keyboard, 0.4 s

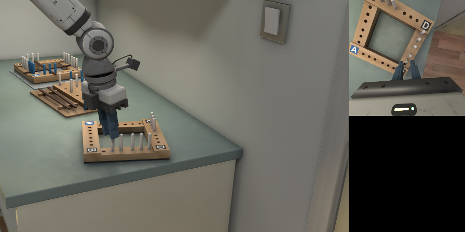R -128 428 991, 13 98 12, 69 -1 -72, 18. Base. Camera 1303, 2 36 93, 100 -5 0

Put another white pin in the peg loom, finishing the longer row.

> a23 r25 w56 j1
